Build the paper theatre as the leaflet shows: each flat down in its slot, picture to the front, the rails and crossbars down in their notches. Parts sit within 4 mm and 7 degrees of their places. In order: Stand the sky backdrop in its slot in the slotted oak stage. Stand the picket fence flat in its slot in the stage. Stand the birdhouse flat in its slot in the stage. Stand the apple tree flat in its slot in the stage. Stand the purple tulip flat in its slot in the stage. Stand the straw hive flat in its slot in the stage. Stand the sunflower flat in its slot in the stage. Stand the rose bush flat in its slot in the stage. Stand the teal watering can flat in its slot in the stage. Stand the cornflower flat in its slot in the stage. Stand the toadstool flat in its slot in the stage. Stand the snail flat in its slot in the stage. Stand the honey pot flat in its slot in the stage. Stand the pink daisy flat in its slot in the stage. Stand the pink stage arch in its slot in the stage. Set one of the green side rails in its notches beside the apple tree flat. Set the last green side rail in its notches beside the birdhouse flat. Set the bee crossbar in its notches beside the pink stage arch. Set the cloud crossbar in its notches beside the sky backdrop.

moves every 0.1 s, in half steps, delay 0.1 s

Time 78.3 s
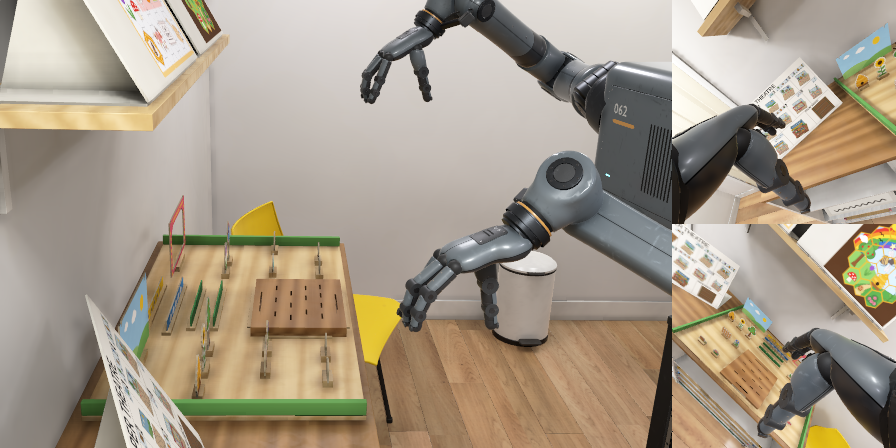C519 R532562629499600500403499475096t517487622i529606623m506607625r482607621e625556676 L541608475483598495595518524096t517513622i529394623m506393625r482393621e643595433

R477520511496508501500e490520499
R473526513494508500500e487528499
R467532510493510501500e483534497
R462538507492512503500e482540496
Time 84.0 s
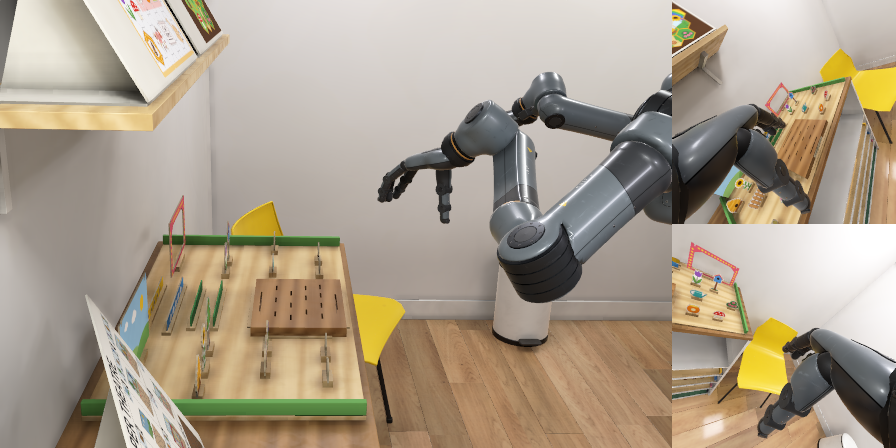C519 R593608704487599510423483561096t517487622i529606623m506607625r482607621e706590676 L543608600486598511577517439096t517513622i529394623m506393625r482393621e570595494

R497498497 L500500497 B500500462
B500500472
B500500481
B500500490
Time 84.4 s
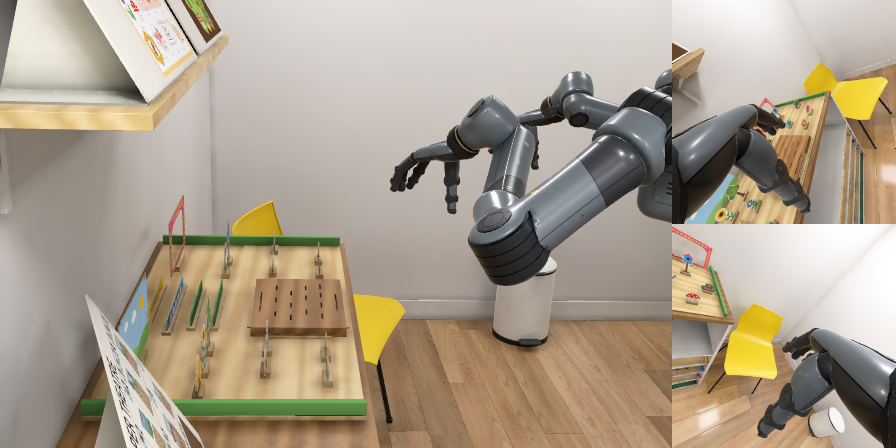C519 R611608712488599512431483570096t517487622i529606623m506607625r482607621e720590671 L549608615487598512569517430096t517513622i529394623m506393625r482393621e563595506

R497500497500498500500 L497500497 B502500497
B509500500
B519500501
B529500500
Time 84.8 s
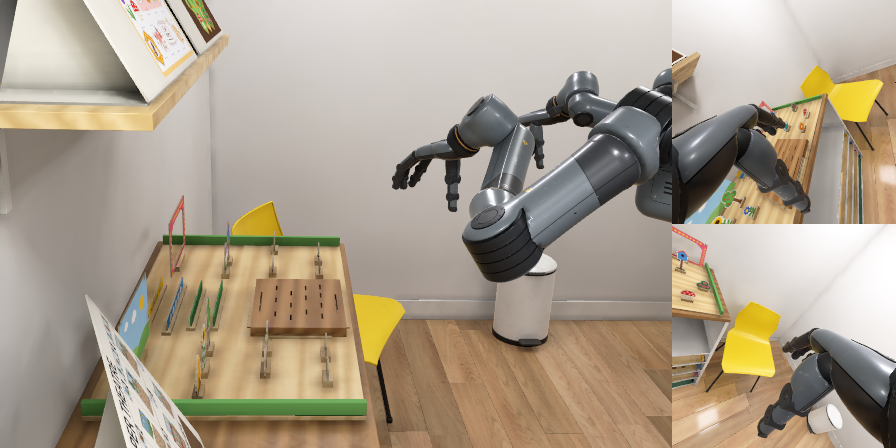C519 R613608713488598512432483571096t517487622i529606623m506607625r482607621e721590671 L549608618487598513568518429096t517513622i529394623m506393625r482393621e562594509

B538500500
B546500500
B553500500
B559500500
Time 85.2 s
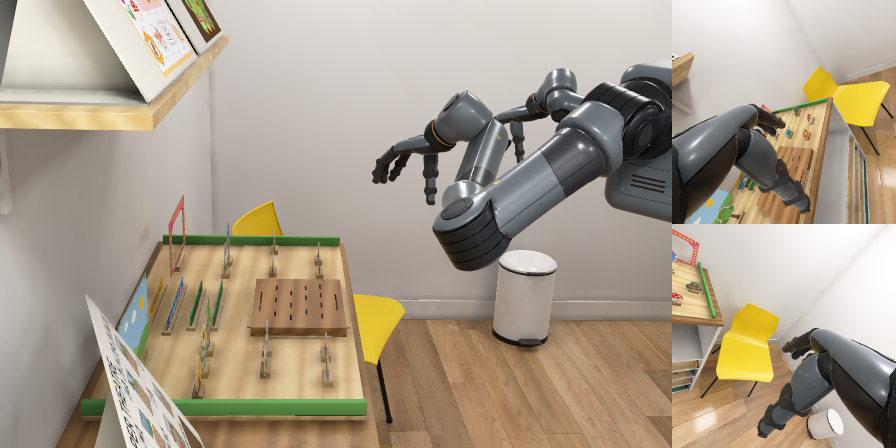C519 R602608725488599512432483571096t517487622i529606623m506607625r482607621e710590683 L538608629488598513568518429096t517513622i529394623m506393625r482393621e551594520

B562500500
B565500500
B567500500
B566500499
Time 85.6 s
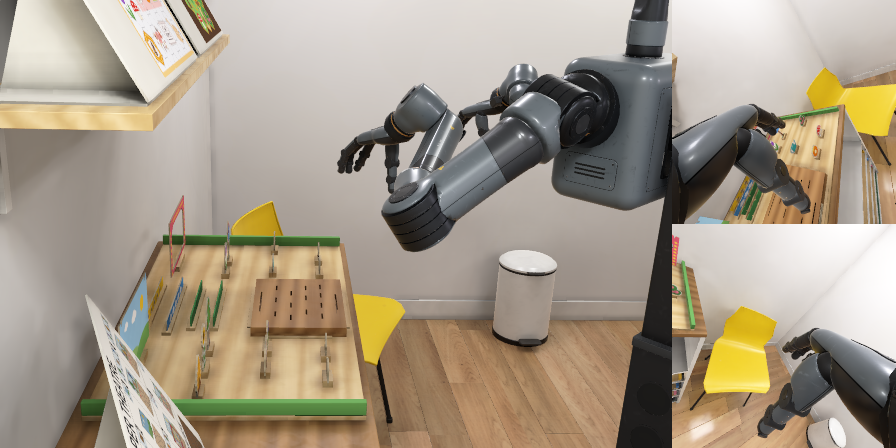C519 R583608744488599512432483571096t517487622i529606623m506607625r482607621e691590702 L519608649488598513568518429096t517513622i529394623m506393625r482393621e532594539

B564500499
B560500500
B555500500
B549500500
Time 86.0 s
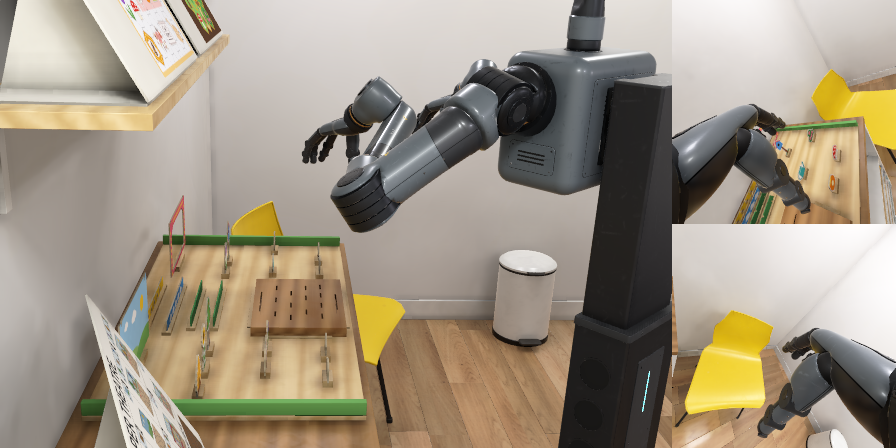C519 R564608765488599512432483571096t517487622i529606623m506607625r482607621e672590722 L499608670488598512568517429096t517513622i529394623m506393625r482393621e513594560

B541500500
L504498496 B533500500
B523500500
R504496496 B513500500
